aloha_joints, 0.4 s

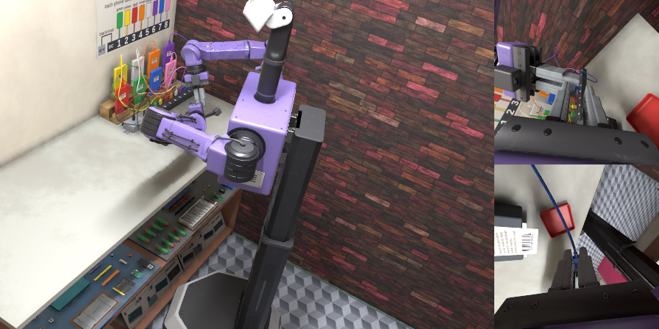R joints 67 96 106 117 74 118 65, 314 -381 198, -37 31 -88, -93 -17 33, 11. L joints 89 -16 60 90 -47 33 58, 309 -350 196, 11 -98 -18, -36 13 -92, 24. Torso joints 824. Base. Camera 5 1332 1215, 3 -80 -59, -97 -17 18
[1.553, -0.283, 1.049, 1.566, -0.828, 0.582, 1.004, 0.25, 1.162, 1.680, 1.845, 2.044, 1.286, 2.066, 1.126, 0.12, 0.824, 0.000, 0.000, 0.000]

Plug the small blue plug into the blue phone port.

[1.582, -0.169, 1.043, 1.708, -0.858, 0.620, 0.995, 0.25, 1.167, 1.671, 1.859, 2.026, 1.267, 2.097, 1.103, 0.00, 0.824, 0.000, 0.000, 0.000]
